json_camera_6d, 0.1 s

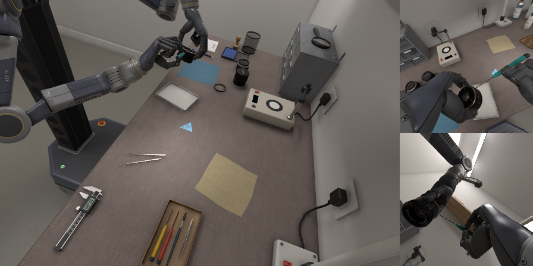R -51 -253 689, 98 12 14, 17 -88 -44, 0, tips 18 36 107, 19 54 108, 7 46 63, -10 43 56, -22 42 51. L -46 -302 791, -47 75 47, -87 -48 -10, 55, tips 17 -13 125, 24 -83 125, 5 -83 125, -10 -43 55, -22 -42 51. Camera 596, 16 -64 -75
{"right": {"position": [-0.051, -0.253, 0.689], "rotation": [-0.074, -0.455, 0.887, 0.175, -0.882, -0.438], "gripper": 0.000, "thumb": [0.018, 0.036, 0.107], "index": [0.019, 0.054, 0.108], "middle": [0.007, 0.046, 0.063], "ring": [-0.010, 0.043, 0.056], "little": [-0.022, 0.042, 0.051]}, "left": {"position": [-0.046, -0.302, 0.791], "rotation": [-0.155, 0.456, -0.876, -0.871, -0.481, -0.096], "gripper": 0.055, "thumb": [0.017, -0.013, 0.125], "index": [0.024, -0.083, 0.125], "middle": [0.005, -0.083, 0.125], "ring": [-0.010, -0.043, 0.055], "little": [-0.022, -0.042, 0.051]}}

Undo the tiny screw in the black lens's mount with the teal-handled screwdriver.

{"right": {"position": [-0.050, -0.251, 0.690], "rotation": [-0.081, -0.478, 0.875, 0.311, -0.846, -0.433], "gripper": 0.001, "thumb": [0.019, 0.042, 0.104], "index": [0.020, 0.047, 0.103], "middle": [0.007, 0.046, 0.063], "ring": [-0.010, 0.043, 0.056], "little": [-0.022, 0.042, 0.051]}, "left": {"position": [-0.045, -0.301, 0.791], "rotation": [-0.155, 0.456, -0.877, -0.871, -0.482, -0.097], "gripper": 0.040, "thumb": [0.020, -0.056, 0.112], "index": [0.022, -0.062, 0.121], "middle": [0.006, -0.063, 0.119], "ring": [-0.010, -0.044, 0.055], "little": [-0.021, -0.042, 0.051]}}
